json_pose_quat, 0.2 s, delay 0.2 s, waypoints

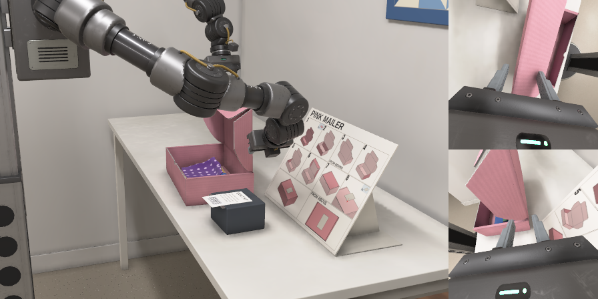R 575 -235 957, 5 85 -52, 100 -4 2, 36. L 586 80 1057, -2 -34 -94, -100 7 -1, 58. Base. Camera -32 -1623 1412, 33 90 -29, 94 -34 1
{"right": {"position": [0.575, -0.235, 0.957], "rotation": [0.331, -0.627, -0.608, -0.358], "gripper": 0.036}, "left": {"position": [0.586, 0.080, 1.057], "rotation": [0.123, 0.672, -0.720, 0.120], "gripper": 0.058}, "base": [0.000, 0.000, 0.000]}

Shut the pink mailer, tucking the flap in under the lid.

{"right": {"position": [0.574, -0.235, 0.956], "rotation": [0.330, -0.631, -0.603, -0.361]}, "left": {"position": [0.592, 0.080, 1.047], "rotation": [0.123, 0.671, -0.720, 0.126]}, "base": [0.000, 0.000, 0.001]}
